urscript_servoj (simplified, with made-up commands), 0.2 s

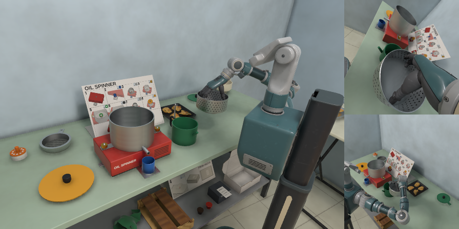R joints 59 88 -36 124 111 -75 -13, 392 -251 984, -1 0 -100, 63 78 -1, 96, tips 15 -18 121, 23 122 116, 4 99 125, -14 120 117, -28 70 109. Torso joints 566. Base. Camera -85 820 1488, 50 -73 -46, -80 -59 6
servoj([1.0328, 1.5287, -0.6209, 2.1582, 1.9370, -1.3035, -0.2291])
rq_move(0)
set_thumb([0.015, -0.018, 0.121])
set_index([0.023, 0.122, 0.116])
set_middle([0.004, 0.099, 0.125])
set_ring([-0.014, 0.120, 0.117])
set_little([-0.028, 0.070, 0.109])
set_torso([0.566])
set_base([0.000, 0.000, 0.0000])

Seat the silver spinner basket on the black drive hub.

servoj([1.1695, 1.2699, -0.6211, 2.1470, 1.7940, -1.4670, 0.0109])
set_thumb([0.018, -0.035, 0.111])
set_index([0.022, 0.126, 0.113])
set_ring([-0.019, 0.132, 0.109])
set_torso([0.570])
set_base([0.000, 0.000, 0.0001])
